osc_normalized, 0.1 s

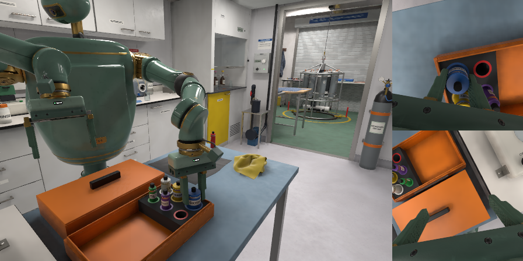R 428 -128 199, 33 0 -94, 0 -100 1, 110. L 616 117 65, 10 -2 -99, -16 -99 1, 36. Base. Camera 1013 -168 391, -77 57 -29, 59 80 0

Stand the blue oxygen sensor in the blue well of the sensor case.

[0.000, 0.000, 0.000, 0.000, 0.000, 0.000, -1.00, 0.000, 0.000, 0.000, 0.000, 0.000, 0.000, 0.46, 0.000, 0.000, 0.000]
